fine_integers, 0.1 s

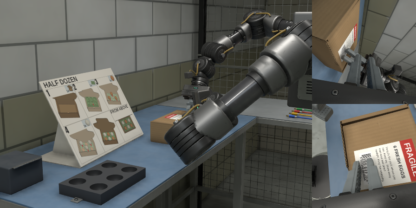R 554 1 944, -6 58 -81, 99 11 1, 13. L 505 85 998, 82 -54 -20, 21 -4 98, 12. Base. Camera -229 1340 1308, 57 -80 -20, -82 -58 0
55359,52,94355,-17481,-19651,-5710,1309,50512,8488,99832,15636,9256,6451,1219,0,0,0

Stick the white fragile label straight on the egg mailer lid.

55523,-286,97391,-17512,-19648,-5592,5284,50674,9701,100722,15786,8912,6160,5117,1,1,5
